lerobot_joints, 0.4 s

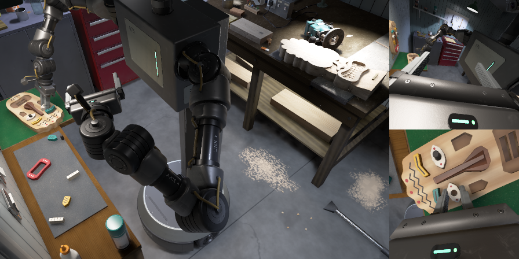R joints 73 73 -118 100 -27 -16 -78, 442 -512 46, 34 5 -94, 12 -99 -1, 27. L joints 56 47 -21 126 -50 47 -83, 359 132 549, -35 -94 -7, -93 34 12, 110. Torso joints 816. Base. Camera 535 790 1056, -42 -53 -74, -79 61 0
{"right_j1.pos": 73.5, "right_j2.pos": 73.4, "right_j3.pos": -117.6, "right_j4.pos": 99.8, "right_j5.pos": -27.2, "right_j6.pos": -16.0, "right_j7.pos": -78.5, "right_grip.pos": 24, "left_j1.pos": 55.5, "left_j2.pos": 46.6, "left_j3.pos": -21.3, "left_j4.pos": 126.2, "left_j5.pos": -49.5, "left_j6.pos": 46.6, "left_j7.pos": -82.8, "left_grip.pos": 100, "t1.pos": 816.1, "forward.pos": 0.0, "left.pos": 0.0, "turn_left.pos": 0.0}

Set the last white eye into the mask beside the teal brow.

{"right_j1.pos": 72.9, "right_j2.pos": 74.0, "right_j3.pos": -117.9, "right_j4.pos": 99.8, "right_j5.pos": -26.7, "right_j6.pos": -16.0, "right_j7.pos": -79.0, "right_grip.pos": 0, "left_j1.pos": 55.6, "left_j2.pos": 46.5, "left_j3.pos": -21.3, "left_j4.pos": 126.2, "left_j5.pos": -49.6, "left_j6.pos": 46.4, "left_j7.pos": -82.7, "left_grip.pos": 100, "t1.pos": 815.8, "forward.pos": -0.1, "left.pos": 0.0, "turn_left.pos": 0.0}
